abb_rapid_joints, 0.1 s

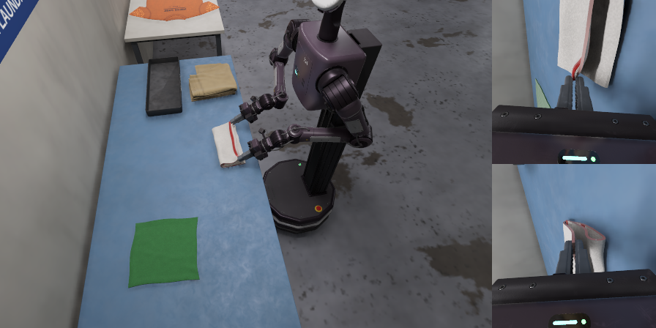R joints 4 41 -76 119 70 -41 -73, 412 -129 53, 86 -2 -51, -51 2 -86, 3. L joints -37 2 -23 121 24 -22 80, 423 122 49, 86 -3 -51, -51 1 -86, 4. Torso joints 757. Base. Camera 576 941 1105, -13 -59 -80, -98 21 0
T_ROB_R: MoveAbsJ [4.2,40.8,-76.4,118.7,69.9,-40.6,-73.2], vmax, fine, tool0;
T_ROB_R: g_MoveTo 3.3;
T_ROB_L: MoveAbsJ [-36.8,2.4,-23.0,121.1,23.5,-22.4,79.6], vmax, fine, tool0;
T_ROB_L: g_MoveTo 4.2;
Set_torso [756.6];
Set_base [0.0,0.0,0.0];

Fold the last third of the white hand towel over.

T_ROB_R: MoveAbsJ [3.6,40.2,-77.2,116.9,70.7,-37.8,-72.7], vmax, fine, tool0;
T_ROB_R: g_MoveTo 5.7;
T_ROB_L: MoveAbsJ [-37.4,3.0,-23.0,119.6,23.0,-18.9,80.7], vmax, fine, tool0;
T_ROB_L: g_MoveTo 0.0;
